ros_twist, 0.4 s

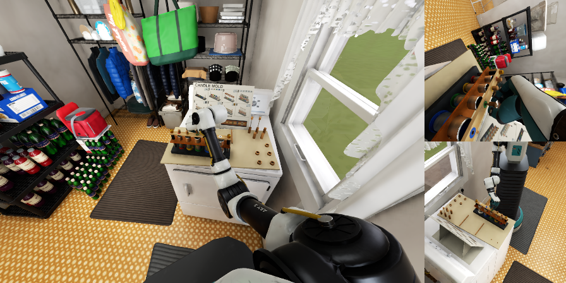R 626 -216 1087, 50 -27 -82, 50 87 1, 3, tips 15 33 124, 16 56 126, 7 45 63, -10 42 56, -22 42 51. Base. Head -26 43. Camera 67 -40 1558, 66 -32 -69, -44 -90 0

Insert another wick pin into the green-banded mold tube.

twist: {linear: {x: -0.001, y: 0.000, z: -0.023}, angular: {x: 0.00, y: 0.00, z: 0.00}}
gripper: {position: 0.000}
thumb: {thumb_x: 0.000, thumb_y: 0.000, thumb_z: 0.000}
index: {index_x: 0.000, index_y: 0.000, index_z: 0.000}
middle: {middle_x: 0.000, middle_y: 0.000, middle_z: 0.000}
ring: {ring_x: 0.000, ring_y: 0.000, ring_z: 0.000}
little: {little_x: 0.000, little_y: 0.000, little_z: 0.000}
cmd_vel: {linear: {x: 0.000, y: 0.000}, angular: {z: 0.000}}
head: {pan: 0.00, tilt: 0.00}
